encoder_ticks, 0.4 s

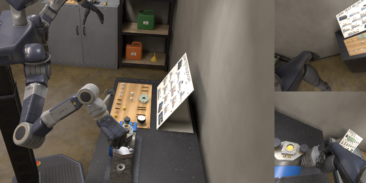R joints 99 62 -55 102 44 -95 27, 339 -585 156, -1 0 -100, 65 -76 -1, 1, tips 15 35 124, 16 58 125, 7 45 63, -10 42 56, -22 42 51. L joints 71 101 -42 103 91 -103 35, 422 298 359, 0 0 -100, -100 0 0, 96, tips 15 12 123, 21 -106 124, 4 -106 125, -13 -107 122, -28 -104 102. Torso joints 619. Base. Camera 155 -1294 887, 29 79 -55, 95 -32 4
3178,2753,1421,3208,2545,971,2354,1,15,35,124,16,58,125,7,45,63,-10,42,56,-22,42,51,2855,3200,1565,3217,3081,876,2441,96,15,12,123,21,-106,124,4,-106,125,-13,-107,122,-28,-104,102,619,0,0,2048

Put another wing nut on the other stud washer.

3180,2746,1417,3209,2540,976,2352,0,16,44,122,17,50,123,7,45,62,-11,42,57,-22,42,51,2855,3200,1565,3217,3081,876,2441,96,15,12,123,21,-106,124,4,-106,125,-13,-107,122,-28,-104,102,619,0,0,2048
